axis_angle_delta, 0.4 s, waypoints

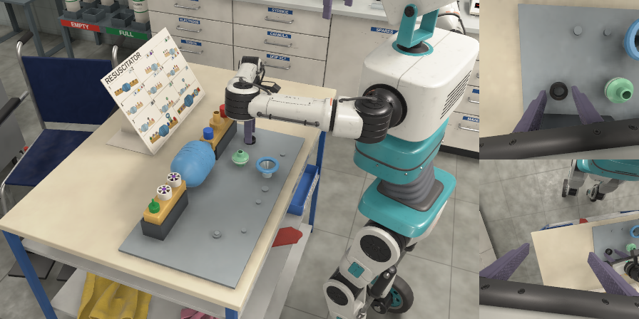R 406 -211 403, 0 0 -100, 0 100 0, 128. L 502 124 42, 0 0 -100, -49 87 0, 55. Base. Camera -293 1119 984, 50 -59 -64, -77 -64 -1

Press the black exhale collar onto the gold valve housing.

right position: 0.0 0.0 0.0
left position: 0.0 0.0 -1.6; rotation: -0.34 -0.76 -0.56 0.1
base: 0.0 0.0 0.0
